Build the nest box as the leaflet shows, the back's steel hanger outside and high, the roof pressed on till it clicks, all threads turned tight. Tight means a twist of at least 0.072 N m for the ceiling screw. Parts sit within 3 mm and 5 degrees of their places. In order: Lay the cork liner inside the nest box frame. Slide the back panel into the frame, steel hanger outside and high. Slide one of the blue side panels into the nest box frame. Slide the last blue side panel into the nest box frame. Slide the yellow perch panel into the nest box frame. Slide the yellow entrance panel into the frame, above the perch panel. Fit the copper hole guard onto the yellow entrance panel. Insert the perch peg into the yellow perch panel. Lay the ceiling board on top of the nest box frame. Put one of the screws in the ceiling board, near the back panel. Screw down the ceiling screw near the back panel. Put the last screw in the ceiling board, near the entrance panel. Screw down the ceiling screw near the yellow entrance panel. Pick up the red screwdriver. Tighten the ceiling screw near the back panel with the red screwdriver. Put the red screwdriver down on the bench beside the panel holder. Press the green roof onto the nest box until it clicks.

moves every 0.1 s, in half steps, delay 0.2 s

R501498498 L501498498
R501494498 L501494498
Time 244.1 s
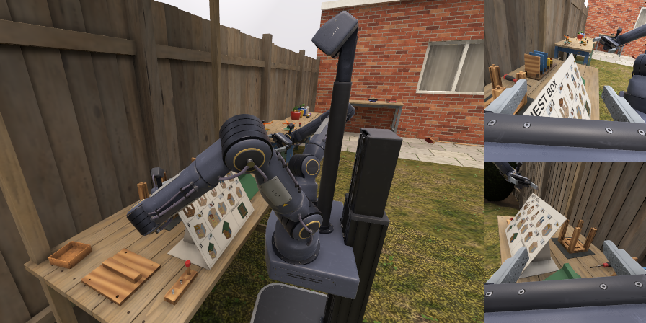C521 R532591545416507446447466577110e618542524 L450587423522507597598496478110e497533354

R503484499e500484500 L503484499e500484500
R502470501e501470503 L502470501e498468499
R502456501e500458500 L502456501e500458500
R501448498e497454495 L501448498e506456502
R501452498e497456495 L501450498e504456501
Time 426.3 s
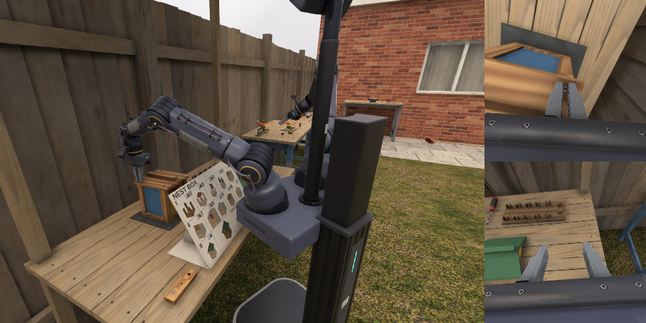C521 R560573608432564535545500589050e591494521 L379616487501600500406501534007e433532436

L503500499502604501500
L503500499502606501500
L503500499500606500500
L503500499500604500500
L503500499500604500500
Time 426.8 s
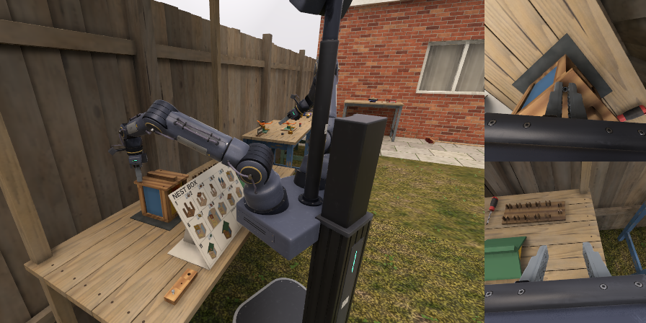C521 R560573608432564535546500589050e591495521 L379616487500600500476500597007e431535433

L501500498502598501510e491516489
L501500498502562501508
L501500498500520500500
hold
L503498499
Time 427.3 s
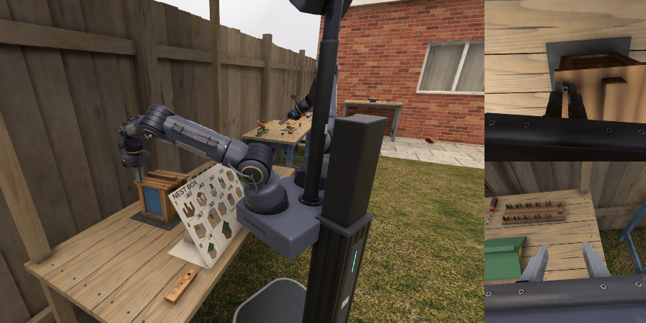C521 R560573608432564535545500589050e591495521 L379616487500600501557499582007e429537430

hold
hold
hold
L501498498500456500500
L503498499500412500500
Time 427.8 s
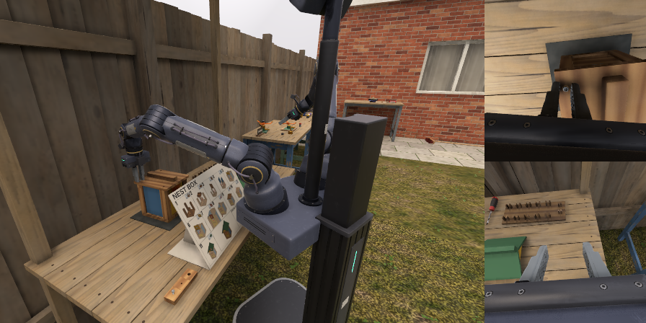C521 R560573608432564535545500589050e591495521 L379616487500600500558500581015e429537430

L502498501500398500500
L500498500500398500500
L501498498500398500500e503494509
L503498497500398500500
L503498499500396500500
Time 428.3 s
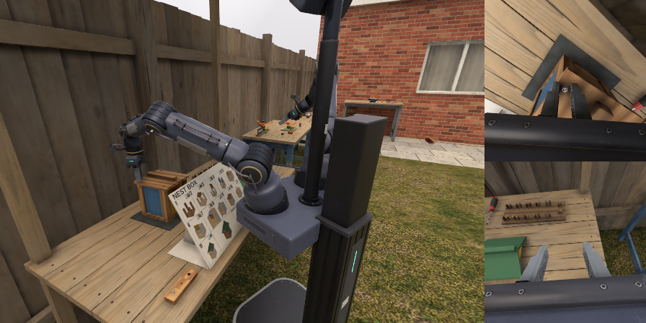C521 R560573608432564535546500589050e591495521 L379616487500600500481500598015e431535432

L502498501500396500500
L501498498500398500500
L501498498500398500500
L503498499500396500500
L503498499500396500500e505496512
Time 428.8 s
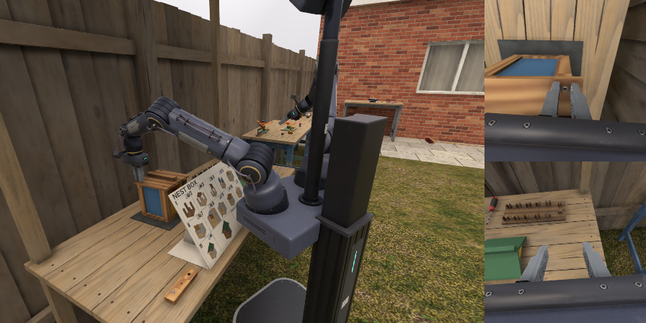C521 R560573608432564535546500589050e591494521 L379616487500600500407500538015e433532435

L503498499498396499500
L501500498500396500500
L503500499500396500500
L501498496501396498500
L501496498500398500500
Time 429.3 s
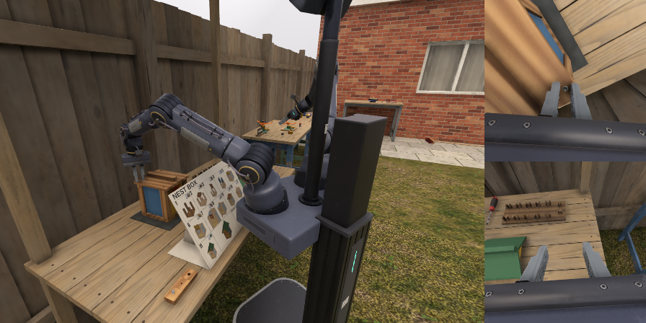C521 R560573608432564535546500589050e591495521 L379616487500600500418500443015e435530439

L501498498500398500500
L502498501500396500500
L501498498500396500500
L503498499500396500500
L503500499500396500500e505498512
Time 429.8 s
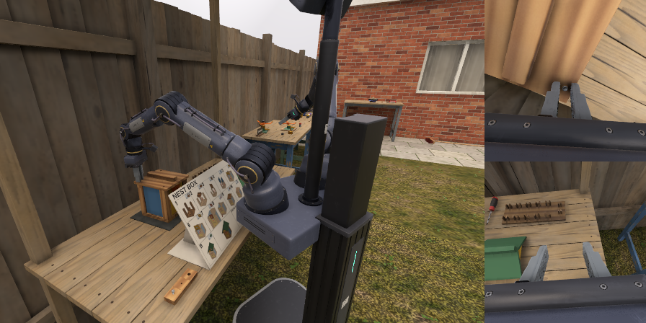C521 R560573608432564535546500589050e591495521 L379616487500600500501500400015e437528443

L503500499500396500500
L501500496500398500500
L502498501500396500500
L501498498500398500500
L501498498500396500500
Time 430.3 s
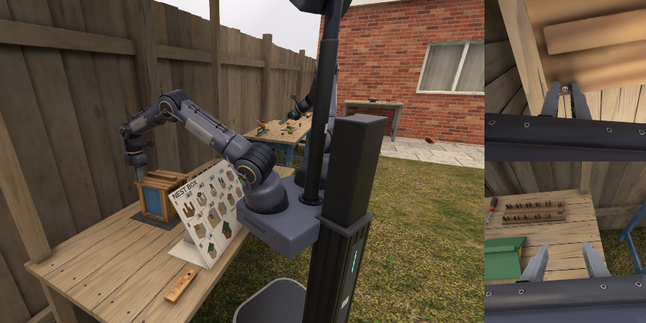C521 R560573608432564535546500589050e591494521 L379616487500600500584500446015e439526447

L501498498500404500500
L503498499500438500500
hold
L501498498
L501498498500500500485
